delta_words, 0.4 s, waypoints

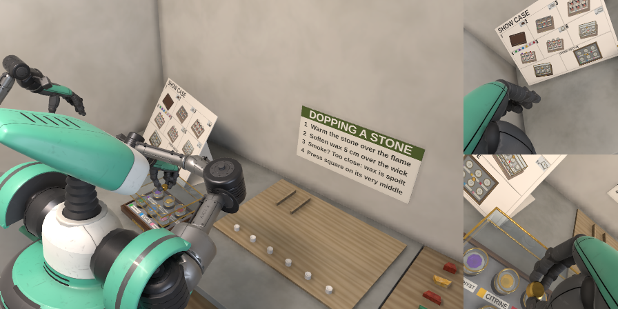R -205 798 1075, 0 100 -1, 73 1 68, 14, tips 15 31 124, 24 61 125, 6 60 125, -10 42 56, -22 42 51. L -512 607 1165, 0 100 0, -59 0 -81, 96, tips 15 12 123, 21 -106 124, 4 -106 125, -13 -107 122, -28 -104 102. Base. Camera 932, 1 53 85, 100 -1 0

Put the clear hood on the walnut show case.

R left 25 down 11 away 4 tipaway 0 close 14t499512497i499495498m500493497r500500500l501500500 L right 0 B500500500
